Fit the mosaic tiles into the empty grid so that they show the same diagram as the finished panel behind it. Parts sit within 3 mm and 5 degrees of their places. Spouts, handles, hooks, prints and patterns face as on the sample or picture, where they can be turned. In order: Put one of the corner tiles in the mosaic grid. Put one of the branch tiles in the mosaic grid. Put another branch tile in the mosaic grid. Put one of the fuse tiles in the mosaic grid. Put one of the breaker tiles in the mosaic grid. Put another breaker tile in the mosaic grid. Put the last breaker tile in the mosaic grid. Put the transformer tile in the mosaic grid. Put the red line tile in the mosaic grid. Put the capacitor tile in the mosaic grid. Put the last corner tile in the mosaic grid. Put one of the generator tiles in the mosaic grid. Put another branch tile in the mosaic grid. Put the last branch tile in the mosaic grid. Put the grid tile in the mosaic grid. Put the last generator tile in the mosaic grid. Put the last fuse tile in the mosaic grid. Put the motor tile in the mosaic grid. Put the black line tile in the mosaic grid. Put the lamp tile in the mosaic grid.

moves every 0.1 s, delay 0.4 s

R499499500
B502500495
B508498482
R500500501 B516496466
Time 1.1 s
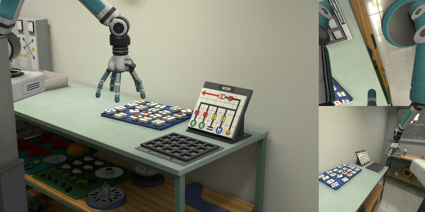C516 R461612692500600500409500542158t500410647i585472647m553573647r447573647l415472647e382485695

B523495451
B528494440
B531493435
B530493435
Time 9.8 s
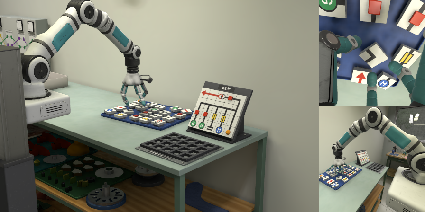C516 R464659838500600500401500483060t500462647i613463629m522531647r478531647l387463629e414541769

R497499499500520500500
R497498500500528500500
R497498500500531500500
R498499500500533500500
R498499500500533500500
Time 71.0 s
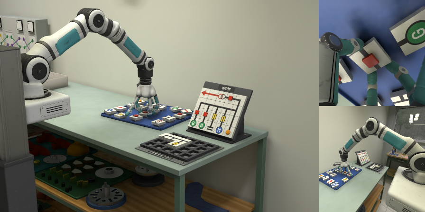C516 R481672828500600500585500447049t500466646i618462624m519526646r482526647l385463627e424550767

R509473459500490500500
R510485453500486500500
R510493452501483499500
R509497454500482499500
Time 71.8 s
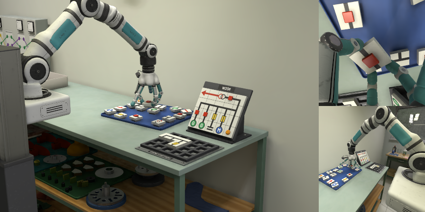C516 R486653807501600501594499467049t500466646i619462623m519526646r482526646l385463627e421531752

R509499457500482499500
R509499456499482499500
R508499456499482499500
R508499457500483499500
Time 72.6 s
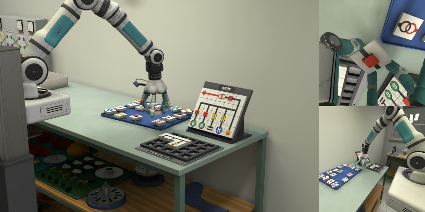C516 R494653769503600503598497520049t500466646i619462623m519526646r482526646l385463627e422523734

R509500456500483499500
R509504453500484499500
R509510452499485498500
R508520459499489499500
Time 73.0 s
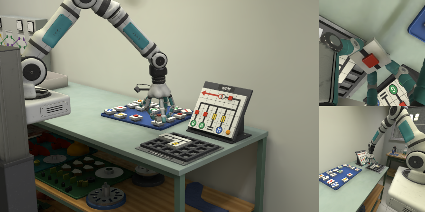C516 R498653750504600504589495545049t500466646i619462623m519526646r482526646l385463627e423521726

R506528469499493499500
R503527483
R500519495
R499510500
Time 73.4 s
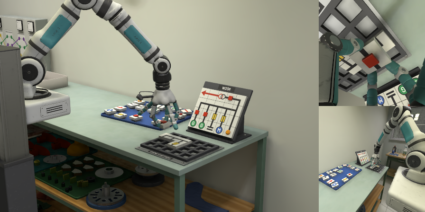C516 R502655730505600505575493566049t500466646i619462623m519526646r482526646l385463627e426522717

R498502500500500500500
hold
hold
R499499500
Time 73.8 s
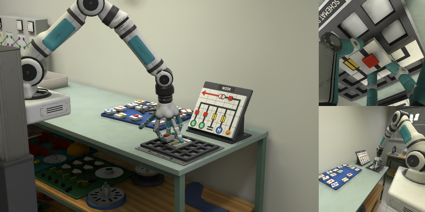C516 R505666722505600505571493570049t500466646i619462623m519526646r482526646l385463627e433528714

hold
R499499501
R498499501
R498499501
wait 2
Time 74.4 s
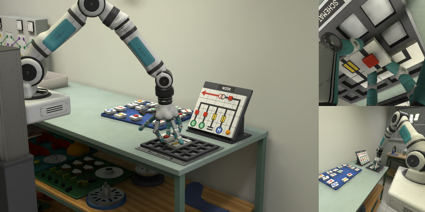C516 R505667722505600505571493570049t500466646i619462623m519526646r482526646l385463627e433528714

hold
R500500499
R501501499499501500500
R500503499
R499504500
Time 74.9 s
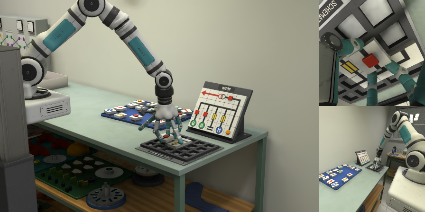C516 R504667722505600505571493570049t500466646i619462623m519526646r482526646l385463627e433528714

R499503500
Rt500502501i498500502m500501501r498500501
Rt500503500m501502501r497501501
Rt500505500m501503502r496501501
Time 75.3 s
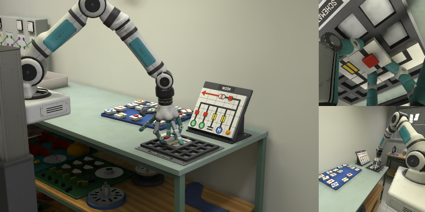C516 R505668722504600504571494570049t500466646i619462623m519526646r482526646l385463627e434529714

Rt500505499r497501501l497499496
Rt500501499m500500501r500499500l499500499
Rt500499500i501500499m500499500r501499500l499500500
Rt500498500m501500500r501500500
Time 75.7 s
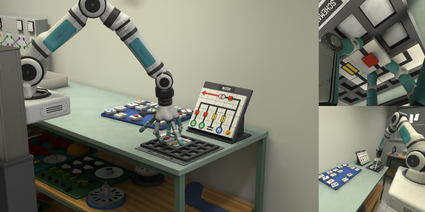C516 R505668722505600504571494570050t500465648i617462625m519526646r481526646l385463627e434529714

Rr500501500
Rt500499500m501502500
Rt500497500m503504500r498504500
Rt500494499i499500501m505507500r495507500l500500501
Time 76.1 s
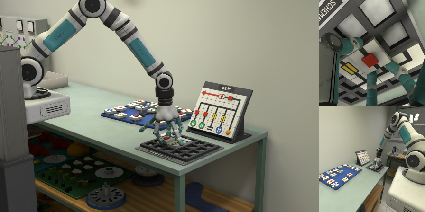C516 R505668722505600504571493570051t500464648i617462625m519526647r481527647l386463628e434529714

Rt500496499i497501503m506508500r494508500l501500501
Rt500499499i496501504m506508501r494508501l502500502
Rm504507501
Ri498501502m504505501r497504501
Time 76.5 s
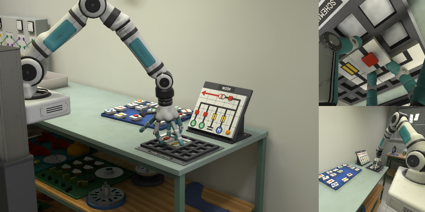C516 R505669722505600504571494570054t500461648i617462624m520527646r480527646l385463627e434529714

hold
Rm502502501
Rr499501501
R499498500t500502500
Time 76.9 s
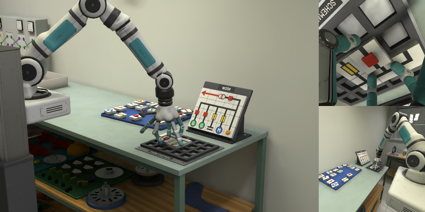C516 R505669722505600504571494570068t500459647i614463628m525534646r475534646l388464630e434530714

R498489499t500506500m498497501r502497501
R498481499t500509500m495494500r505493500
R499485500498499502500t500510500m493491500r507490500
R501494501496498505500t500511500m493490500r507490500
R501500501497499504500t500506500m493490500r507490500
R500501500t500506500m493490500r504495500
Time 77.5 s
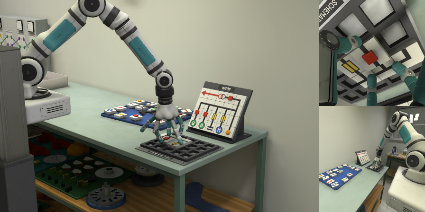C516 R505666722505600504571494570065t500463647i613463629m525535647r475534647l388463630e433529714

Rt500504499m496495499r504495499
R499500499t500502499r501498499
R499501500t500507497i498501502m496495497r505493497l501500500
R499502500t500501500i500500501m499499500r501499500l499500499
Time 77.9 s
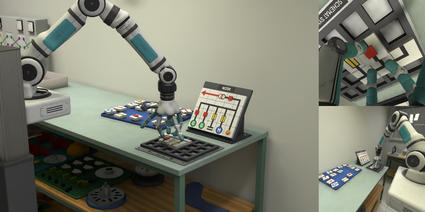C516 R505664722500600500570500571039t500474647i613463629m517523647r484523647l388463630e433528715

R499503500t500503499i499500501m498498499r502497499l499500499
R499503500t500510495i495501504m494492496r506492496l501500500
R499505500t500499500i499500500m501500500r500500501l498499498
R499508500t500503499i501500499m498497499r502497499l499500499
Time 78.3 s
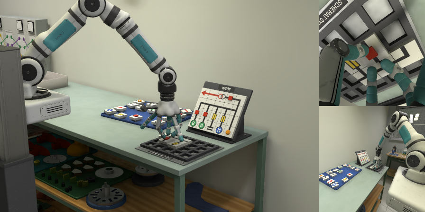C516 R505664722500600500570500571026t500480645i612464629m513518645r487518646l389464631e434529715

R500513500t500492504i507498493m503504503r497504502l496499496
R499518500t500491505m503504503r496505503
R499514499t500488507
Rt500486508i504499496
